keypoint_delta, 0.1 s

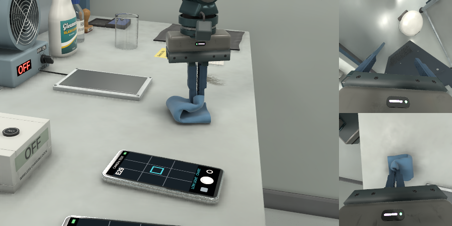R 71 272 698, 8 100 1, -99 8 -12, 4. L 250 218 -271, 0 100 0, 58 0 -82, 110. Camera 314, 3 41 91, 100 -7 0

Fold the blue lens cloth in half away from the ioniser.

R504500501496501499505500500 L500500500500500500500500500
